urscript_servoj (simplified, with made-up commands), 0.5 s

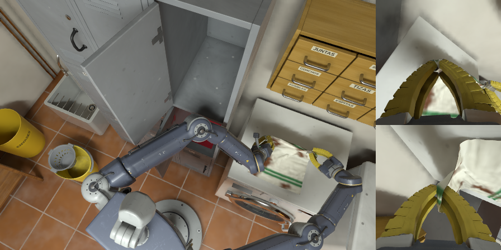R joints 71 40 -70 33 -69 78 44, 819 -411 983, 45 71 -54, -88 22 -43, 0. L joints 96 -17 -128 72 67 -78 -173, 737 -185 984, 84 3 -54, 42 -66 63, 0. Camera 131 -128 2229, 31 25 -92, 60 -80 -1
right: servoj([1.2377, 0.6986, -1.2158, 0.5833, -1.2048, 1.3559, 0.7634])
right: rq_move(254)
left: servoj([1.6787, -0.2921, -2.2346, 1.2539, 1.1746, -1.3641, -3.0115])
left: rq_move(255)

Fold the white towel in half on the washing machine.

right: servoj([1.2118, 0.6967, -1.2204, 0.5337, -1.2324, 1.4445, 0.3086])
left: servoj([1.6364, -0.2684, -2.2351, 1.3414, 1.0587, -1.3582, -2.9895])
